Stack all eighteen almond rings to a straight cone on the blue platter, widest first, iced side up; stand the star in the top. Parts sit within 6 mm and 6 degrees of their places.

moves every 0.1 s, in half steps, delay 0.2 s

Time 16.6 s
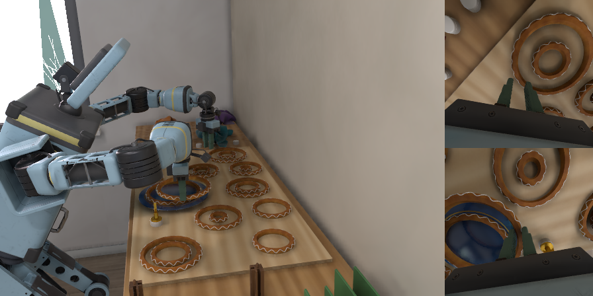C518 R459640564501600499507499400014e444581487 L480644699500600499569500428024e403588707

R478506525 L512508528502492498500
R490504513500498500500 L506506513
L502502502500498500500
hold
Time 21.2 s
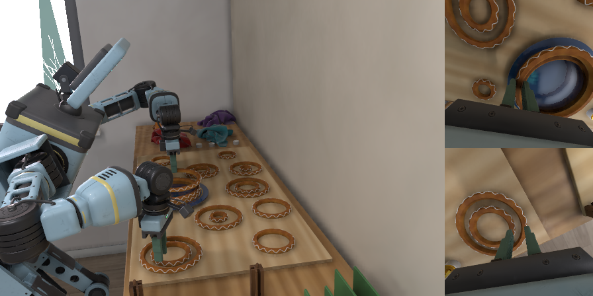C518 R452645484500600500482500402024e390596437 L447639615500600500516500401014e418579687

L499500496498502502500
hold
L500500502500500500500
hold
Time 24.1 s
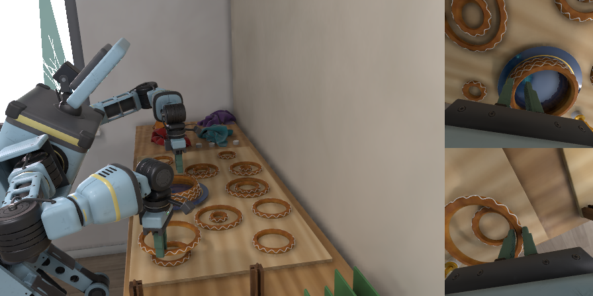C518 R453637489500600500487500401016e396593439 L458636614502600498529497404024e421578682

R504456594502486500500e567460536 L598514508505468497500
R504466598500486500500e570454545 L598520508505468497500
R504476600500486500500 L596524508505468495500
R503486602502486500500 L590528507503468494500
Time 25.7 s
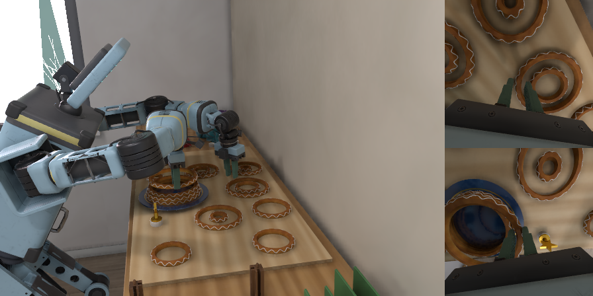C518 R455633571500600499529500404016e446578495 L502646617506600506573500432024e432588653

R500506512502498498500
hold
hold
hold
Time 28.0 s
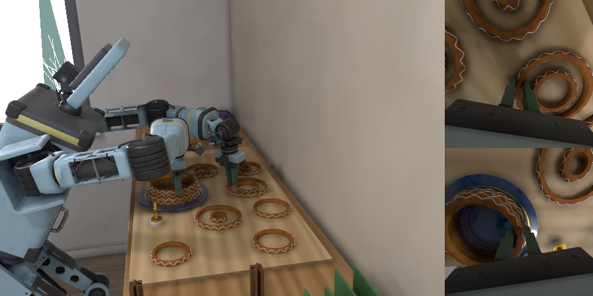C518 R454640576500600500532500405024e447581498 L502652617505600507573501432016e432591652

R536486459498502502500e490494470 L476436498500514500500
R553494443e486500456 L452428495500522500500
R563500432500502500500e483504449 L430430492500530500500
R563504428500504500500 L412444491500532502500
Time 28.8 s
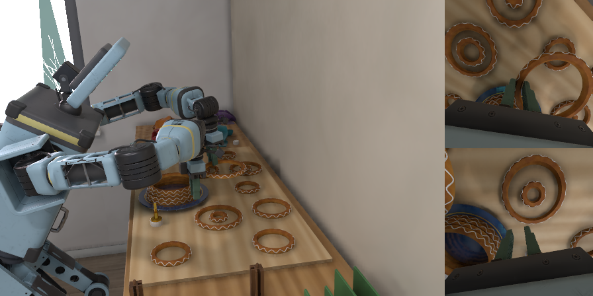C518 R474637555499600500529501404024e442583483 L479630615509600504548500412016e424575673

R563524432 L395506489500532502500e478492539
R553524443498502498500 L409512489500528502500e483498530
R541524455 L426518493500524502500e489502521
R529520470500502500500 L448516494500516502500
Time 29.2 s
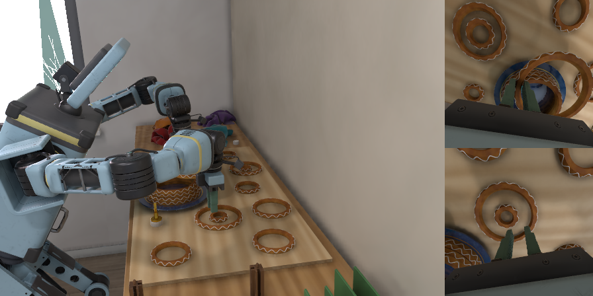C518 R487642540499600500527500404024e440586478 L457629612510600503526500403016e419573682

R517514480500502500500 L466510495500510502500
R507510491 L484508498
hold
L500500500
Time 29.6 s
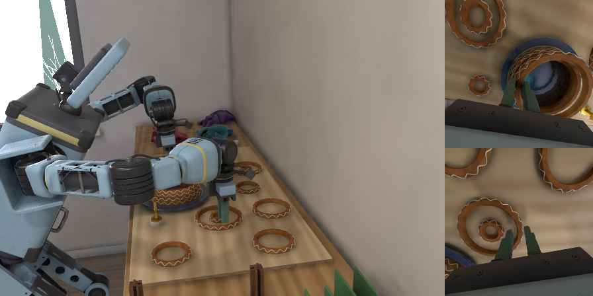C518 R493646534500600500526500404024e440588477 L447632611509600502515501401016e418573684

hold
hold
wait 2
R500514502 L498510500
R499526504502500500500 L498520500
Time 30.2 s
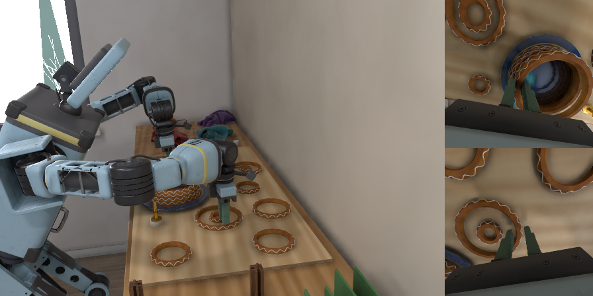C518 R493646534500600499526499403024e440588477 L447632611509600502515501401016e418573684

R500530502 L498524500
R500524500500500500497 L500520500
R500516500 L500512500
R500506502
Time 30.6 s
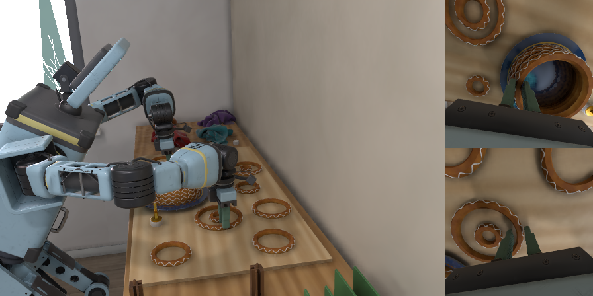C518 R493650535500600500526500404024e441590478 L446636611509600502515501401016e419575684

R500502500
R500502500500500500496 L500500498500500500510
L500500498500500500508
R500500500500500500496
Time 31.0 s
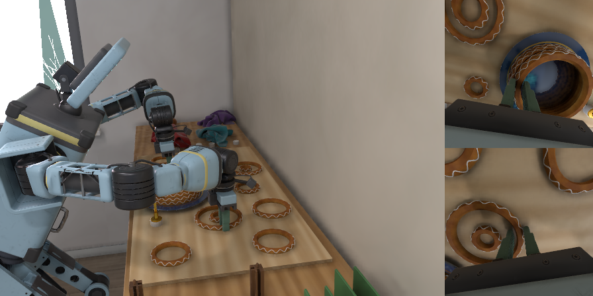C518 R493652535500600500526500404017e441591478 L446637611509600502515501401016e419576684

hold
R500498500500500500496
R500488500 L500488500
R500474500500500500505 L503478507
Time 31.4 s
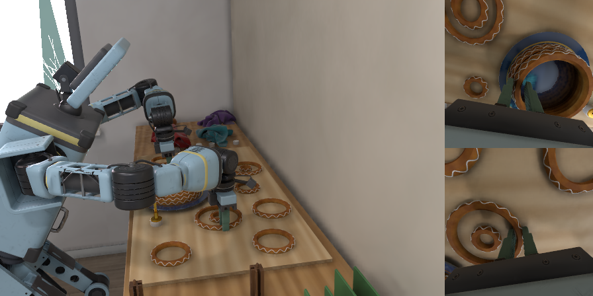C518 R493652535500600500526500404016e441591478 L446637611509600502515501401024e419576684

R495454505 L512478528500502502500
R490438511 L524488556500504502500
R480424523500498500500 L535496578499504504500
R470420538e498454512 L540504589499504504500
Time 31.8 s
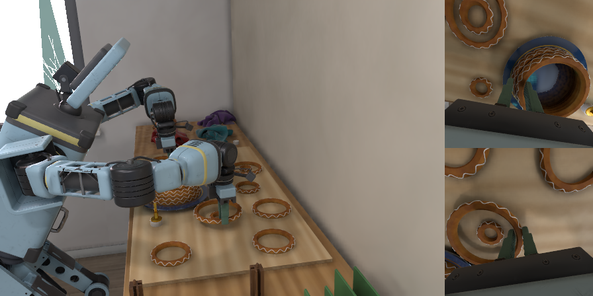C518 R492645535500600500526500403016e440589478 L448634615508600502514501401024e418575685

R458430550500498500500 L541510593499504504500
R447446561 L541516593499504504500e470516540
R439466568502498500500 L541520593499504504500
R437480572502496500500 L541522591500504502500
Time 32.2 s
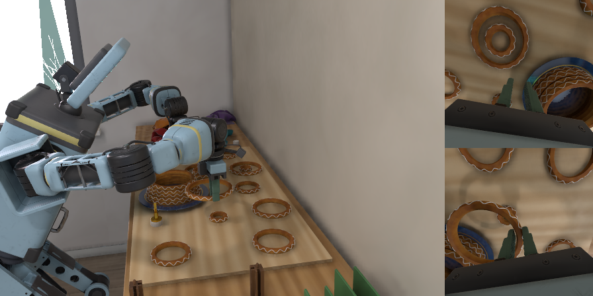C518 R485630544500600500528500404016e440581480 L457635634505600501511500401024e411579696

R437494574 L540528589499504504500
R434504575500498502500 L538530586499504504500
R434512575500498502500 L533530576500504502500
R437514572502496500500e514492544 L526528558500504502500
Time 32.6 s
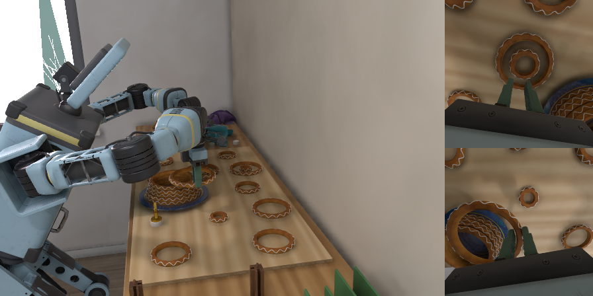C518 R469627561500600500529500404016e443577488 L466641656501600499508499400024e405585704

R445512561 L518522539
R456510550 L511516524
R468506536 L504508511
R480504523500498500500 L501502504502500500500
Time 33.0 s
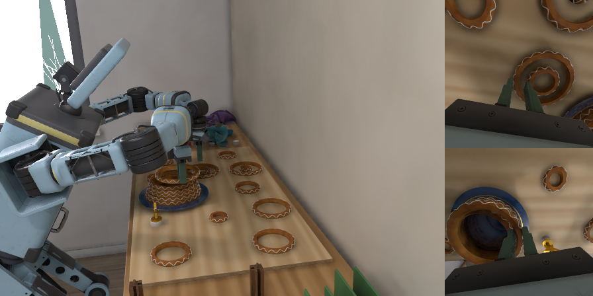C518 R457630575500600500531500405016e446575498 L471646666500600499506499400024e404588705

R490502511
hold
hold
hold
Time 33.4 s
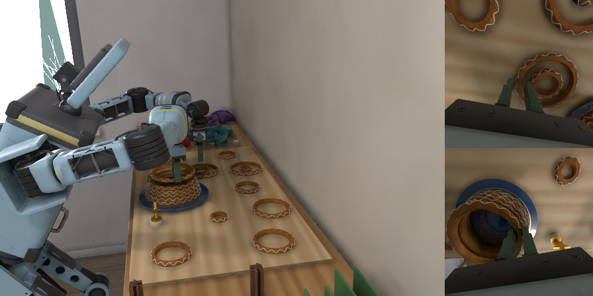C518 R454630578500600500532500405016e447575501 L471646666500600500506500400024e404588705

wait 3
R498508500 L500514498
R498516500 L500528498
R498518500 L500532498
R500514500 L500526500500500500497e498504502
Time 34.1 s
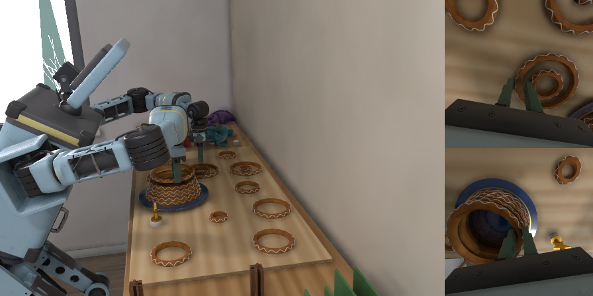C518 R454631578500600500532500405016e447576500 L471648666500600500506500400024e404588705

R500510500 L500516500
L500506500
L500504500
R500500500500500500510 L500502500500500500496
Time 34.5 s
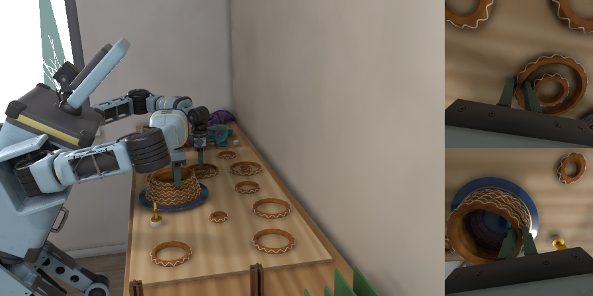C518 R454634578500600500532500405016e447577500 L471653666500600500506500400021e405590705

R500500500500500500508
L500500500500500500496
hold
R500498500 L500498500500500500496
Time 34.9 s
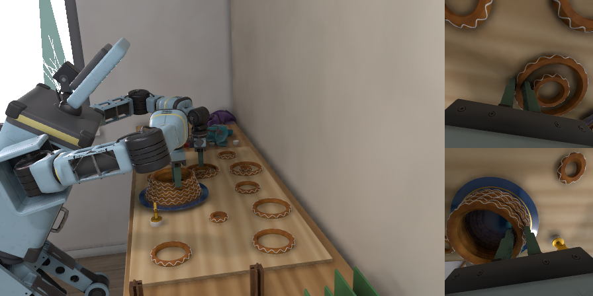C518 R454634578500600500532500405024e447577500 L471653666500600500506500400016e405590705

R500488500 L500486500
R505478497 L500472500498500500505
R528480488501504496500 L497452493
R556488480501508494500 L492434483500502500500
R579496469501512490500 L487424462
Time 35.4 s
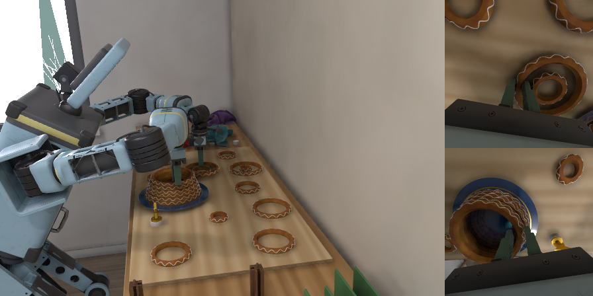C518 R455631577501600500532500405024e446576499 L471649666500600499506499400016e404588705

R592502465502514488500e495502479 L482422445500504500500
R596506464502514488500e496502485 L476428432
R596508464500514488500 L471438423500504500500
R596512464500514488500 L468450416e519466470
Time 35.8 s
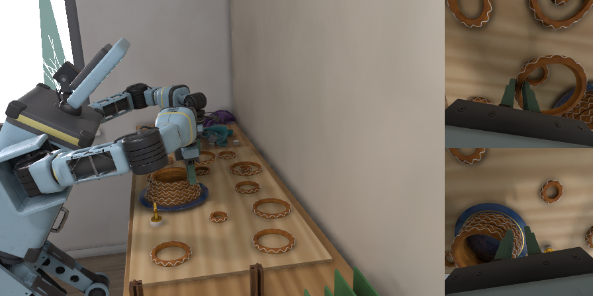C518 R472630571508600501523499403024e446577496 L468633657500600500504500400016e406580702

R594516463502514486500 L467462410500504502500e521464465
R594518463502514486500 L465476406
R594520465502514486500 L464488404498504500500
R594522465500514486500 L462502403498504500500
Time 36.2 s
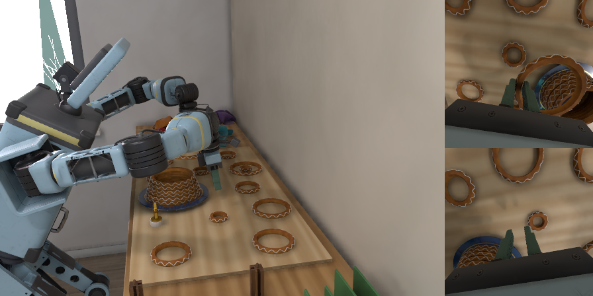C518 R493633563517599501512499401024e446580495 L461623638500600500501500400016e411574695

R594522465500514486500 L463514408
R592526467502514488500 L469520421500502500500
R590528467502514488500 L477520436500504500500
R577528473502512488500 L484516455
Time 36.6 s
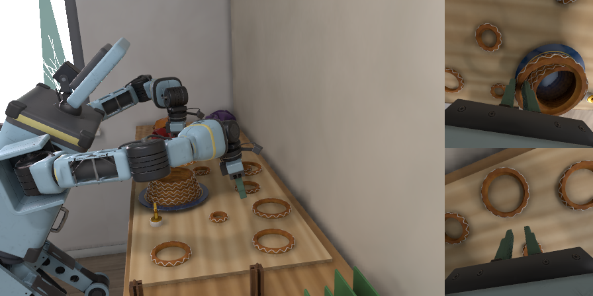C518 R514637556526597499501499400024e448585499 L452624618500600500499500400016e417572685

R562524477499510490500 L490512472
R542518486499506492500 L494506487
R527514492501504494500
R513508496 L500500500
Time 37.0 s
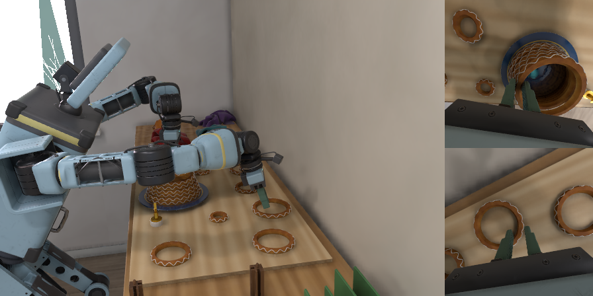C518 R529643550532595497493500400024e450589505 L449627609500600500497500400016e420573680

hold
R500500500
hold
hold
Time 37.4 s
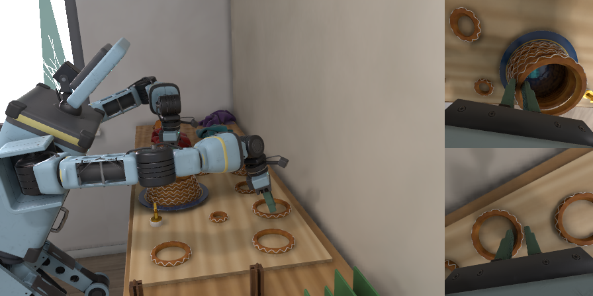C518 R532644549534594498492501400024e450590505 L449628609500600500497500400016e420573680

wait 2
L500508502e497498504
L498516502e499504504
L498518500e499504504
L500516500
L500510500
